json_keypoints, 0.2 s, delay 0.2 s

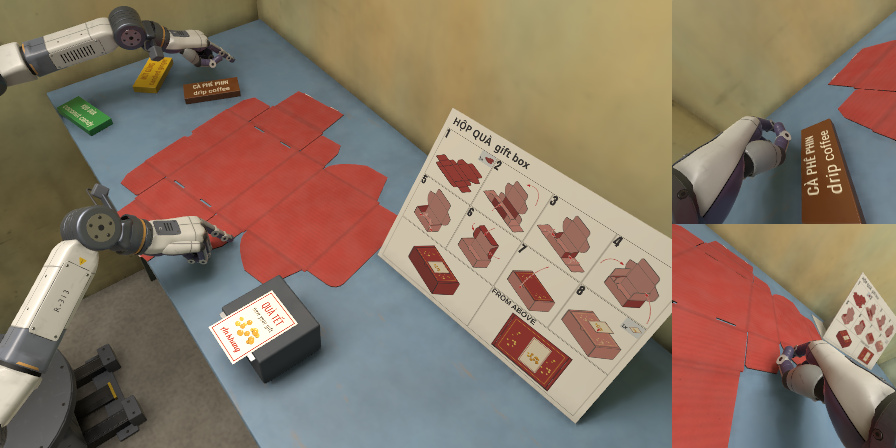R 585 -319 809, 20 -3 -98, 97 -16 21, 0, tips 38 83 86, 22 109 123, 5 40 64, -10 37 59, -21 38 54. L 856 180 831, 29 -2 -96, -96 6 -29, 0, tips 38 -83 86, 22 -111 122, 6 -40 64, -10 -38 59, -21 -38 55. Camera 444 -964 1604, 37 54 -76, 82 -58 -1
{"right": {"points": [560.1, -314.9, 926.0, 575.0, -317.0, 806.6, 594.3, -320.1, 810.7], "thumb": [38.4, 83.1, 85.9], "index": [21.8, 109.3, 122.8], "middle": [5.5, 40.4, 63.8], "ring": [-9.8, 37.4, 58.6], "little": [-20.9, 37.6, 54.3]}, "left": {"points": [821.8, 182.8, 946.4, 846.7, 180.8, 828.6, 865.9, 179.5, 834.3], "thumb": [38.0, -83.3, 86.0], "index": [21.6, -111.4, 121.9], "middle": [5.5, -39.9, 64.0], "ring": [-9.9, -38.1, 58.8], "little": [-20.9, -37.8, 54.8]}}

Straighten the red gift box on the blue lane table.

{"right": {"points": [562.6, -311.7, 926.7, 577.5, -313.8, 807.2, 596.9, -316.7, 811.4], "thumb": [38.4, 83.1, 85.8], "index": [22.4, 111.9, 121.6], "middle": [5.5, 39.7, 64.3], "ring": [-9.9, 37.3, 58.7], "little": [-20.4, 37.7, 54.1]}, "left": {"points": [828.1, 147.8, 946.5, 853.0, 144.8, 828.8, 872.0, 142.7, 834.5], "thumb": [38.3, -82.6, 85.9], "index": [21.7, -111.6, 122.2], "middle": [5.5, -39.9, 63.9], "ring": [-10.1, -37.9, 58.8], "little": [-20.3, -38.0, 54.8]}}
